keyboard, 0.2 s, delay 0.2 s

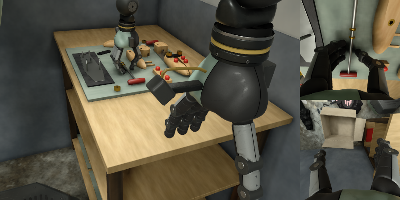R 97 247 259, 0 100 0, -41 0 91, 126, tips 0 -75 145, 23 74 147, 0 74 147, -23 74 147. L -65 434 930, 0 100 1, 92 0 40, 23, tips 0 22 145, 23 -19 147, 0 -19 147, -23 -19 147. Base. Camera 467, 3 53 85, 100 -6 0

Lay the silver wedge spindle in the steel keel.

L> x15 thumb 0 -3 0 index 0 3 0 middle 0 3 0 ring 0 3 0
